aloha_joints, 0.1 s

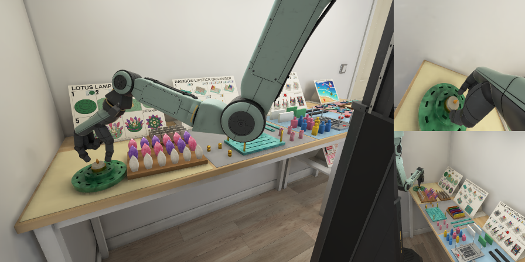R joints 7 12 96 15 -73 -22, 656 -2 74, 3 1 -100, 96 26 3, 28, tips 19 24 149, 20 89 150, 8 53 89, -13 48 80. Torso joints 782. Base. Camera 208 425 357, 24 -90 -36, -97 -25 -2
[0.122, 0.216, 1.682, 0.254, -1.272, -0.382, 0.24, 0.019, 0.024, 0.149, 0.020, 0.089, 0.150, 0.008, 0.053, 0.089, -0.013, 0.048, 0.080, 0.782, 0.000, 0.000, 0.000]

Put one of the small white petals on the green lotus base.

[0.092, 0.214, 1.760, 0.145, -1.344, -0.245, 0.22, 0.019, 0.027, 0.149, 0.020, 0.085, 0.150, 0.008, 0.053, 0.090, -0.013, 0.048, 0.080, 0.782, 0.000, 0.000, 0.000]
